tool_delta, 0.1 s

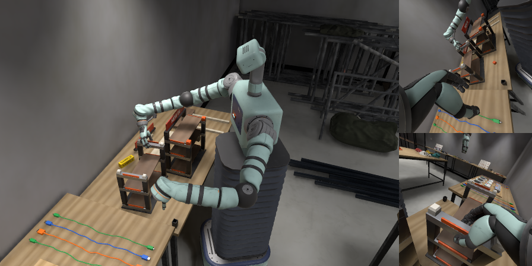R -275 1078 1370, 43 90 -11, -23 -1 -97, 27, tips 13 20 104, 18 59 106, 4 60 105. L -143 940 813, -1 100 0, 40 0 -91, 43, tips 12 -11 105, 18 -68 106, 3 -67 105. Base. Camera 1336, 1 59 81, 100 -1 0

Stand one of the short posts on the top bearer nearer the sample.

R500500500500500500503t500499500i500501500m500500500 L500500500500500500501t500501500i500500500m500499500 B500500500
